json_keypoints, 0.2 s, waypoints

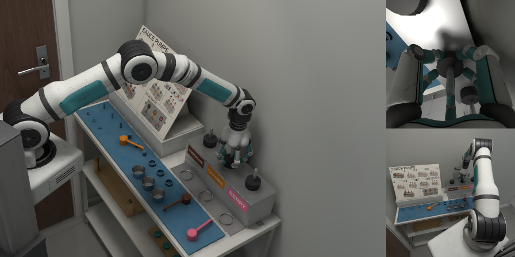R 605 -393 159, 0 0 -100, -19 -98 0, 51, tips 0 -34 146, 31 -12 146, 20 26 146, -19 27 146, -34 -7 147. Base. Camera -564 -906 1330, 66 39 -64, 57 -82 9
{"arm": {"points": [605.3, -392.3, 278.7, 611.9, -357.7, 158.7, 598.2, -427.3, 158.8], "thumb": [0.0, -34.4, 146.2], "index": [31.0, -12.4, 145.9], "middle": [20.0, 25.9, 146.3], "ring": [-19.0, 27.5, 145.8], "little": [-33.5, -7.1, 147.0]}, "base": [0.0, 0.0, 0.000]}

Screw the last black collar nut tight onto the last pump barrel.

{"arm": {"points": [602.2, -390.5, 308.6, 606.4, -356.0, 188.6, 597.5, -425.4, 188.7], "thumb": [0.0, -33.1, 146.2], "index": [30.1, -11.9, 145.9], "middle": [20.1, 26.0, 146.3], "ring": [-18.8, 26.5, 145.9], "little": [-33.0, -7.2, 146.0]}, "base": [-0.1, 0.2, 0.000]}
